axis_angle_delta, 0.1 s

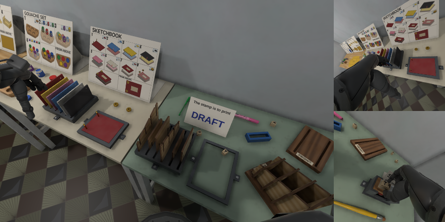R 18 -662 100, 0 0 -100, 76 -65 0, 14, tips 16 26 124, 16 67 125, 6 44 65, -10 42 57, -22 42 52. L 484 292 283, 0 0 -100, -100 0 0, 96, tips 15 12 123, 21 -106 124, 4 -106 125, -13 -107 122, -28 -104 102. Base. Camera 70 -17 634, 64 -13 -76, -21 -98 0

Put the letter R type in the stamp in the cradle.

right position: 0.1 0.0 1.6; rotation: 0.12 -0.13 -0.98 0.5; gripper: 1.8; thumb: 0.0 -0.3 0.0; index: -0.1 0.3 0.0; middle: 0.0 -0.1 0.5; ring: 0.0 -0.1 0.4; little: 0.1 -0.3 0.5
left position: 0.0 0.0 0.0
base: 0.0 0.0 0.0
